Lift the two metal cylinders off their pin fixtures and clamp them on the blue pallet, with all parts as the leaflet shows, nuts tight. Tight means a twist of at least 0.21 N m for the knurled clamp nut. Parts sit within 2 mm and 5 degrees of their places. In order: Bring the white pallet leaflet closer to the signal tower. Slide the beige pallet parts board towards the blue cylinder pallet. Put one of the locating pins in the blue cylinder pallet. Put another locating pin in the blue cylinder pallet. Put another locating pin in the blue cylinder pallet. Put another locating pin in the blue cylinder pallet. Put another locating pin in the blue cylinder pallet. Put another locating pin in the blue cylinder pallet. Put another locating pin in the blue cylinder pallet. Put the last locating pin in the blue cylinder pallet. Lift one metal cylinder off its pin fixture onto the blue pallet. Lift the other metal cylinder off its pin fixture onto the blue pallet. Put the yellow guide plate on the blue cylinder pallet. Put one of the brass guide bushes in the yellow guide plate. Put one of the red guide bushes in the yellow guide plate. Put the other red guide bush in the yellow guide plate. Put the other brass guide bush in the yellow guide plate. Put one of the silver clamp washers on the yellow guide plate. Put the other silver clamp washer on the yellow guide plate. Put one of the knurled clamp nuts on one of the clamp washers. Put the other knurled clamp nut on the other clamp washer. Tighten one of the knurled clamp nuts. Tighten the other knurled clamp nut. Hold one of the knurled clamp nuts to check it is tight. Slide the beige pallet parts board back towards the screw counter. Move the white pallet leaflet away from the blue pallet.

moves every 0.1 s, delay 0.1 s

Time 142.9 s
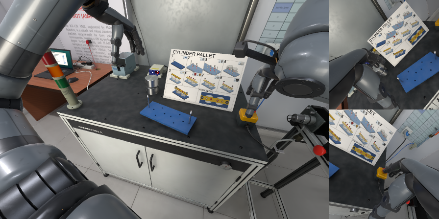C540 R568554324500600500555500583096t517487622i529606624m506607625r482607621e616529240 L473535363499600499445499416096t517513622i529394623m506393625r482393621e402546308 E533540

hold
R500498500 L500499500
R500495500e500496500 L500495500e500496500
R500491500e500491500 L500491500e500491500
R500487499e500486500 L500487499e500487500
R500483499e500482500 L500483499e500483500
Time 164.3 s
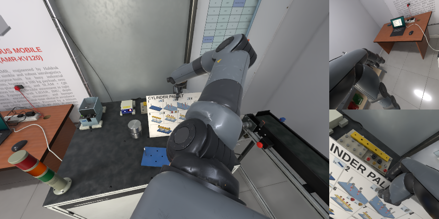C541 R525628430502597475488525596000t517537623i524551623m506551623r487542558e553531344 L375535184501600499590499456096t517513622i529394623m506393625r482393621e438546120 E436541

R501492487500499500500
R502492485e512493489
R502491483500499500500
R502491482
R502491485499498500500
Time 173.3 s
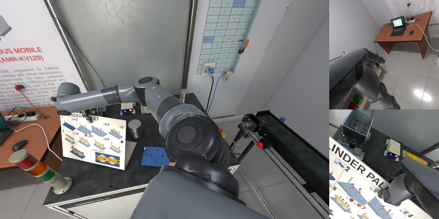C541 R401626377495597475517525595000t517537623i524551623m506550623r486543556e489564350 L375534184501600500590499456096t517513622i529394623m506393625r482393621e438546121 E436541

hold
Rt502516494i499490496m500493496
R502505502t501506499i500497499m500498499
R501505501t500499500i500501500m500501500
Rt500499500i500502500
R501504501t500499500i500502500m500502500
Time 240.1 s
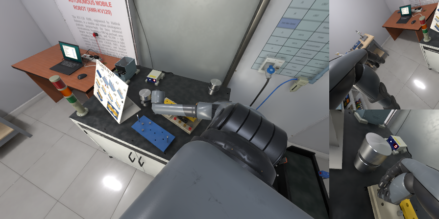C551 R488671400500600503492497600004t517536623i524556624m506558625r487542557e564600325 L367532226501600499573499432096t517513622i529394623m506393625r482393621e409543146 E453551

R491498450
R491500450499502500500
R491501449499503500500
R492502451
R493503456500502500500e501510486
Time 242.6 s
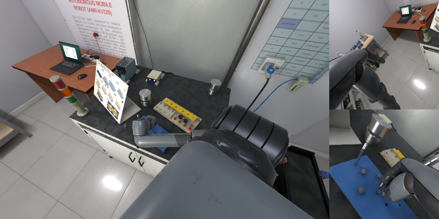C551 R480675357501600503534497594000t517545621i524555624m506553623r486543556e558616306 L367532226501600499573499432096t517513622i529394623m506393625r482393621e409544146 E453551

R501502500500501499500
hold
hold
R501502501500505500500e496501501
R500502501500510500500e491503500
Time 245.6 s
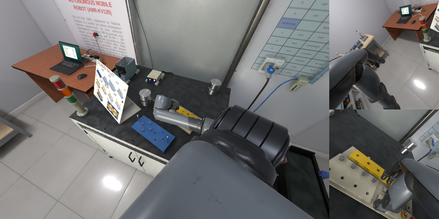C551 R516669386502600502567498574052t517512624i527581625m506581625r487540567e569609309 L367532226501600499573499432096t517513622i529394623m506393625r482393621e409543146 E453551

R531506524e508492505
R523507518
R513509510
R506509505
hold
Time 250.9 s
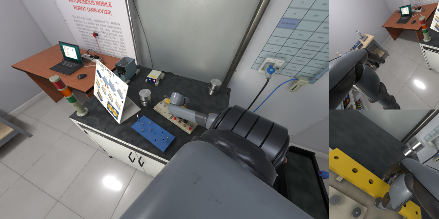C551 R537681403501600502566498575041t516517624i526574625m506574625r486543556e570607312 L367532226501600499573499432096t517513622i529394623m506393625r482393621e409543146 E453551

R500495500t500498500i500502500m500502500
R500493499t500498500i500503500m500503500
R500489500t500494500i501507500m500507500r500500503
R500487500t500496500r500499505e506495503
Ri500504500r500498506
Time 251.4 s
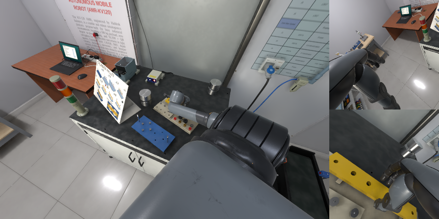C551 R536677403501600502566498575051t516513624i527580625m506580625r487541558e571606312 L367532226501600499573499432096t517513622i529394623m506393625r482393621e409543146 E453551

R500497500r500499506
Rr500500505
Rt501500500
Rr500500502
hold
hold
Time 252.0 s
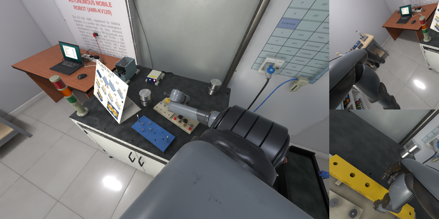C551 R536676403501600502566498575055t517511624i527582625m506582625r487540566e573605313 L367532226501600499573499432096t517513622i529394623m506393625r482393621e409543146 E453551

R501501500
hold
R500500500
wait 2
R495494498500502500500t500505500i500495500m500494500
R488488495500504500500t500511500i499489500m500489500
R476488491500508499500t500503500i500499500m500498499
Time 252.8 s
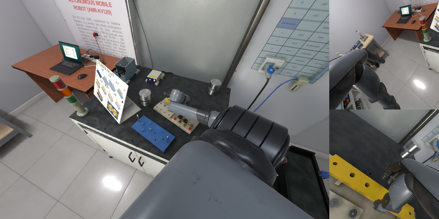C551 R536675403501600502567498574053t517512624i527581625m506581625r487540566e572605313 L367532226501600499573499432096t517513622i529394623m506393625r482393621e409543146 E453551

R468492488500512499500t500509499i500496499m500496498r500500498
R467497488500513499500t500502500i500496500m500496500r500500501
R472503489500511499500t500504500m500496500r500500501
R482508493500506499500t500499500i500499500m500501500
R492510497500503500500t500507499i500497499m500498499r500500499
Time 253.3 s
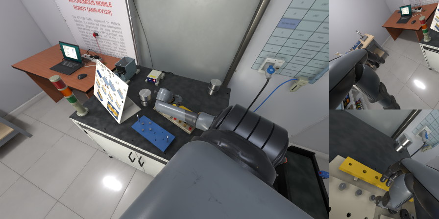C551 R522672397503600502580497560035t517521624i526572625m506572625r487540567e561611314 L367532226501600499573499432096t517513622i529394623m506393625r482393621e409543146 E453551

R498507499t500501500i500499500m500499500r500501500
Rt500503500i500497500m500498500
Rt500498500i500501500r500500501
R500500500i500501500
R500501500t500502500i500497500m500498500
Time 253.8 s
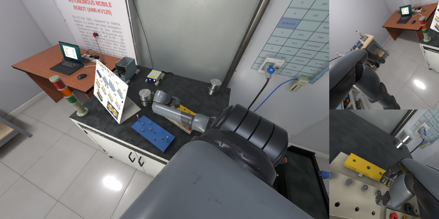C551 R519675397503600501581497558030t517524623i526570625m506572624r487541567e557612314 L367532226501600499573499432096t517513622i529394623m506393625r482393621e408543146 E453551

R501505500t500504500i500495500m500496500
R501509499
R501511499t500504500i500495500m500496500
R500510500t500503500i500495500m500496500e499499502
R500507500t500503500i500495500m500496500
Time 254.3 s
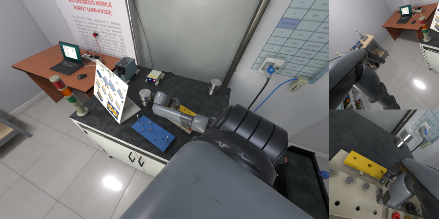C551 R519678396503600501581497558023t517527623i525566625m506567624r487540567e557612314 L367532226501600499573499432096t517513622i529394623m506393625r482393621e409543146 E453551

R500505500t500503500i500495500m500496500
Rt500503500i500495500m500496500
Rt500503500i500495500m500496500
Rt500504500i499494500m500496500
Rt500504500i499494500m500496500
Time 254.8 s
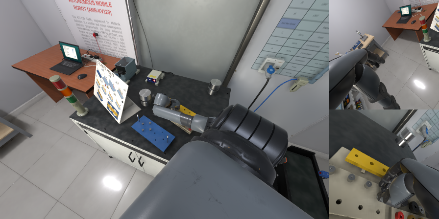C551 R519680397503600502581497558013t517531623i525559625m506562624r487540567e556612315 L367532226501600499573499432096t517513622i529394623m506393625r482393621e409543146 E453551

Rt500504500i500499499m500496500
Rt500499500i500500499m500496500
Rt500503499i500496499m500500499
Rt500507498i499493499m500498499r500500498
Rt501511497i499492498m500497498r500500497
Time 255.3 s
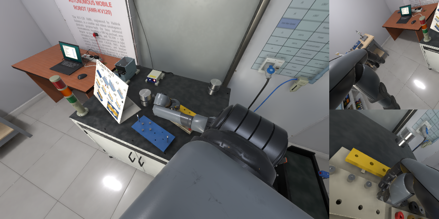C551 R519680397503600502581497558008t517532624i524556625m506557625r487540567e556612315 L367532226501600499573499432096t517513622i529394623m506393625r482393621e409543146 E453551

hold
Rr500500497
Rr500500497
R500494500r500500497
R500488499m500496498r500500497
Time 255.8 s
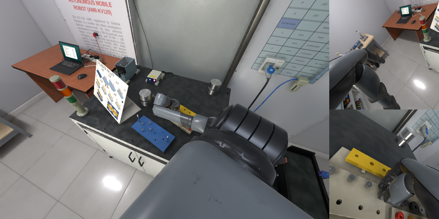C551 R519680397503600502581497558005t517534623i524554625m506557624r487540563e556612314 L367532226501600499573499432096t517513622i529394623m506393625r482393621e409543146 E453551

R497480497500498500500t502510497r500500497
R493476493500494500500i499493498
R485478485500489500500t502511497r500501497
R477483478500485500500
R473488475500483500500t502512496i499492497
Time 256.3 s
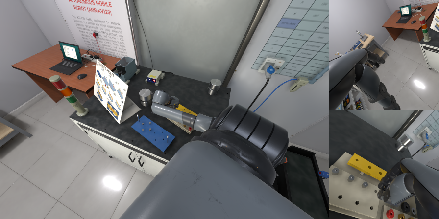C551 R516671393502600502576497565005t517534623i524554625m506557624r487541559e561611313 L367532226501600499573499432096t517513622i529394623m506393625r482393621e409543146 E453551

R473490474499482500500t502513496m500495498r500501499e511497496
R475491474499482500500e512496497
R477491472500482500500r500501499e512497496
R480491470500482501500e514497494
R485491468500482501500e517495493
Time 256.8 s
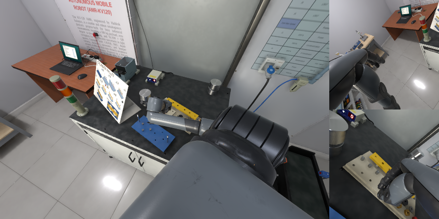C551 R502665379502600503550497586004t517535623i524553625m506557624r487542557e567610310 L367532226501600499573499432096t517513622i529394623m506393625r482393621e409543146 E453551

R491490465499482500500
R495490464499482500500
R500491464500482500500
R504492464500482501500
R507495464499482501500e530479491
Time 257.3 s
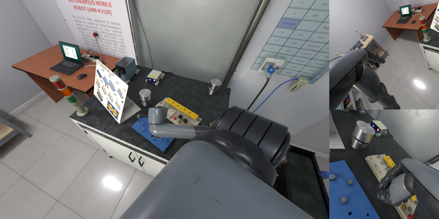C551 R497660361501600503518497598004t517535623i524553625m506557624r486542556e578606305 L367532226501600499573499432096t517513622i529394623m506393625r482393621e409543146 E453551

R508500465499482500500e528477492
R508513466500483500500e523480491
R508524470500485500500
R505530479499490500500
R502529489499495501500
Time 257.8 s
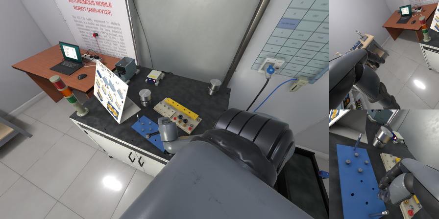C551 R501664342501600503487497599004t516535623i524553625m506557624r486542556e591596300 L367532226501600499573499432096t517513622i529394623m506393625r482393621e409544146 E453551

R501524496500498501500
R500516499500499500500
R500508500
hold
hold
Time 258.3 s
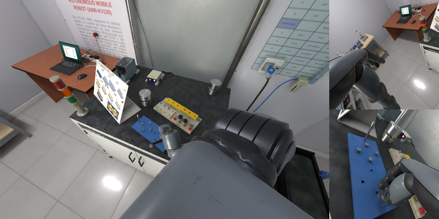C551 R502675339500600503481497598004t516535623i524553625m506557624r486542556e591598298 L367532226501600499573499432096t517513622i529394623m506393625r482393621e409544146 E453551

R500500500
hold
R498501501
R497503501
R498505501
R499505500
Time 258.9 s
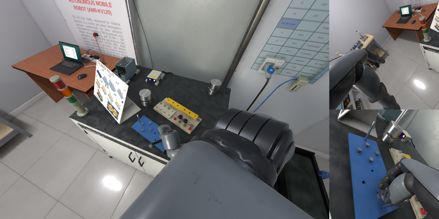C551 R501676339500600503482497598004t516535623i524553625m506557624r486542556e590599298 L367532226501600499573499432096t517513622i529394623m506393625r482393621e409544146 E453551

R500504500
R500504500
R500505500
R500505500
R500505500
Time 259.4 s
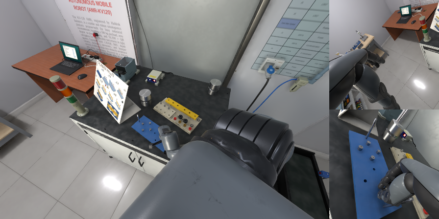C551 R501679340500600503482497598004t516535623i524553625m506557624r486542556e589600297 L367532226501600499573499432096t517513622i529394623m506393625r482393621e409544146 E453551

R500505500e499500503
hold
R500500500
hold
hold
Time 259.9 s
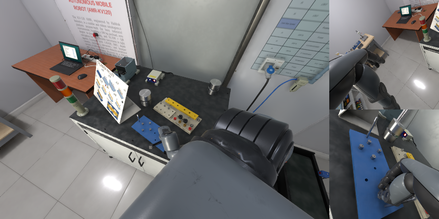C551 R501680340500600503482497598004t516535623i524553625m506557624r486542556e589600298 L367532226501600499573499432096t517513622i529394623m506393625r482393621e409544146 E453551

hold
hold
hold
Rt503511497i500494498
R500499500t501504499i500498499m500498499
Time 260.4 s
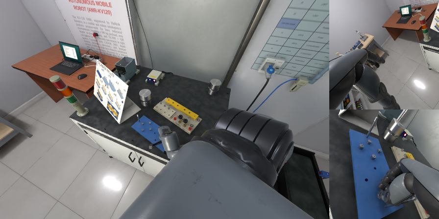C551 R501680340500600503482497598004t516535623i524553625m506557624r486542556e589600298 L367532226501600499573499432096t517513622i529394623m506393625r482393621e409544146 E453551

Rt500499500i500501500m500501500
R500498500i500501500
R500494500t500498500i500502500m500502500
R500489501t500498500i500502500m500502500
R496484505t500496500i500505500m500505500r500500501
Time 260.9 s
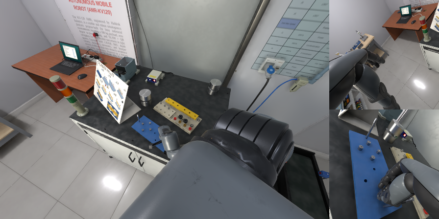C551 R501678340500600503481497598009t516532624i524555625m506559624r486542556e589600298 L367532226501600499573499432096t517513622i529394623m506393625r482393621e409544146 E453551

R491482511500501500500t500491500i501516500m500510500r500499505
R481485523500502500500t500490500i501513500m500510500
R472491534500503500500t500494500i501511499r500499505
R467496540500503500500r500499505
R466499541500503500500r500499505e465514523
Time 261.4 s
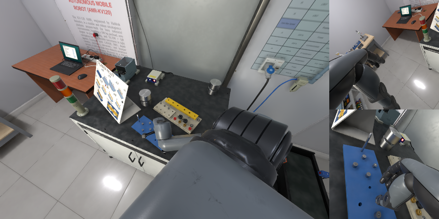C551 R491671351500600503485497599031t516523624i526570625m506570624r487541562e583603303 L367532226501600499573499432096t517513622i529394623m506393625r482393621e408544146 E453551

R468500542500502500500e465510524
R473499543501502500500r500500502e467507522
R485499546501503500500e475502519
R498499548500503501500e484496517
R516500545500503501500e499491512
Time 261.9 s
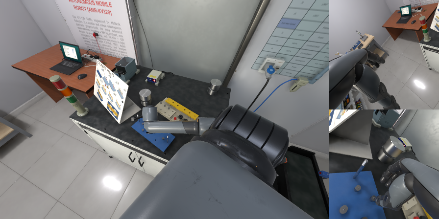C551 R479671372500600503489497599032t516522624i526571624m506571624r487540566e566608315 L367532226501600499573499432096t517513622i529394623m506393625r482393621e409543146 E453551

R530500539501503500500e511488507
R540501533501503500500
R544500529500503501500
R545501526500503500500
R543502525501503500500
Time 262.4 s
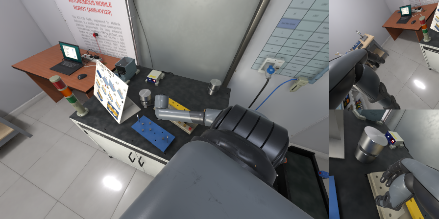C551 R494671392500600503495497600032t516523624i526571624m506571624r487540566e571602319 L367532226501600499573499432096t517513622i529394623m506393625r482393621e409544146 E453551

R536504521e513489501
R527506516500502500500
R517509510
R508510504
R502506501
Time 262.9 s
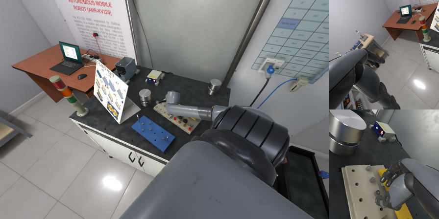C551 R512674403499600503499497600032t516523624i526571624m506571624r487540566e576598318 L367532226501600499573499432096t517513622i529394623m506393625r482393621e409544146 E453551

R501502500
hold
hold
R499505500t500503500i500499500m500498500
R499509501t500505500i500496500m500496500
R499510501
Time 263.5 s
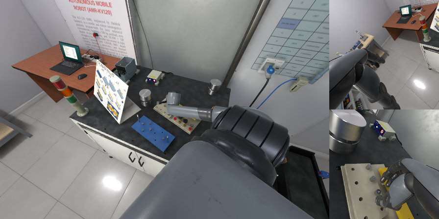C551 R512676403500600503499497600031t516523624i526571624m506570624r487540566e576599318 L367532226501600499573499432096t517513622i529394623m506393625r482393621e409544146 E453551

R500509500t500504500i500496500m500496500
R500507500t500504500i500496500m500496500
R500504500i500496500m500496500
R500502500t500504500i500496500m500496500
Rt500504500i500496500m500496500
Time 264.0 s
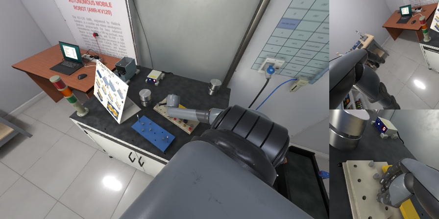C551 R512680403500600503499497600018t517530624i525565624m506564624r487540566e574601318 L367532226501600499573499432096t517513622i529394623m506393625r482393621e409544146 E453551

Rt500504500i500496500m500496500
Rt500505500i500496500m500496500
Rt500505500i500496500m500496500
Rt500506499i500496500m500496500
Rt500502499i500496500m500495500
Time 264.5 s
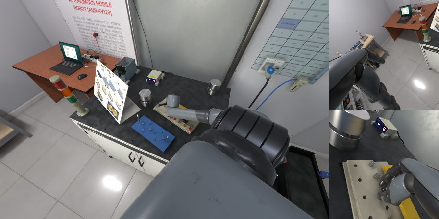C551 R512680403500600503499497600009t516533624i525559624m506558624r487540566e574601318 L367532226501600499573499432096t517513622i529394623m506393625r482393621e409544146 E453551

Rt501503499i500500499m500499500
Rt501508498i500498499m500498499r500500499
R500500500t501514496i500496498m500497497r500500497
Rt502516495i500494498m500495497
Rm500494497r500500497
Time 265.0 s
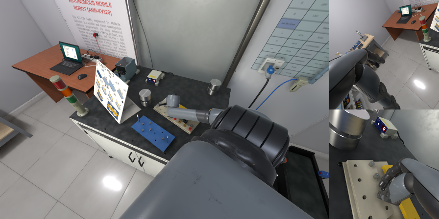C551 R512680403500600503499497600006t517535624i524558624m506557625r487541565e574601318 L367532226501600499573499432096t517513622i529394623m506393625r482393621e409544146 E453551

Rr500500497
Rt501513496
R500495501r500500497
R500490500
R500483498r500500497
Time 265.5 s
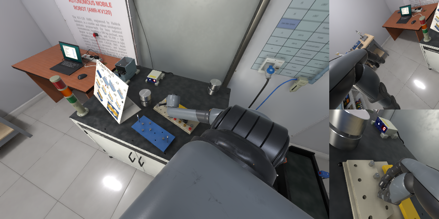C551 R512680403500600503499497600005t516536623i524558624m506557624r487541561e574601318 L367532226501600499573499432096t517513622i529394623m506393625r482393621e409544146 E453551

R499479493
R495482478e514492496
R491488462r500501499e515496489
R490495452e514501484
R489497450e511505482
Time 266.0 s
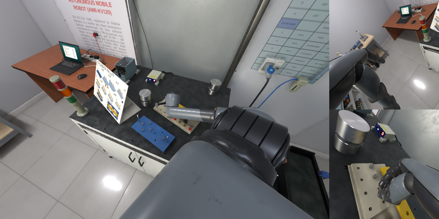C551 R510671394500600503499497600005t516536623i524558624m506557624r487541558e580597315 L367532226501600499573499432096t517513622i529394623m506393625r482393621e409544146 E453551

R488499450r500501499e509506482
R488500451e506507482
R489502452e504508482
R489503452e502509482
R490504459e500508485
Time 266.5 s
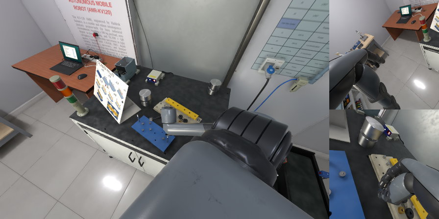C551 R504671368500600503499497600005t516536623i524558624m506557624r486542557e585600305 L367532226501600499573499432096t517513622i529394623m506393625r482393621e409543146 E453551

R492506468e499507488
R495509479e498506491
R497510490e498505495
R499508496e498503498
Re500501500
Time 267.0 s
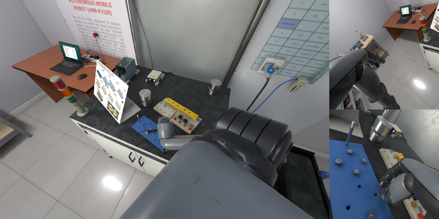C551 R500674353500600503499497600005t516536623i524558624m506557624r486542557e584604299 L367532226501600499573499432096t517513622i529394623m506393625r482393621e409544146 E453551

hold
hold
hold
R500501499
R501502498500501500500
R501504498
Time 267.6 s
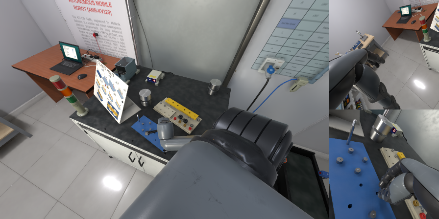C551 R500675352500600503499497600005t516536623i524558624m506557624r486542557e584604299 L367532226501600499573499432096t517513622i529394623m506393625r482393621e409543146 E453551

R501504499
R500504500
R499505500
R499505500
R500505500
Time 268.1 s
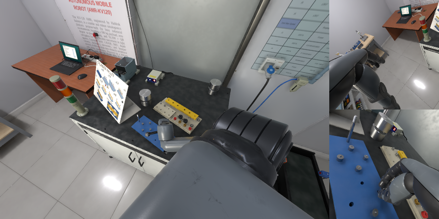C551 R500677352500600503499497600005t516536623i524558624m506557624r486542557e583605299 L367532226501600499573499432096t517513622i529394623m506393625r482393621e409543146 E453551

R501504500
R501504500
R500503500
hold
hold
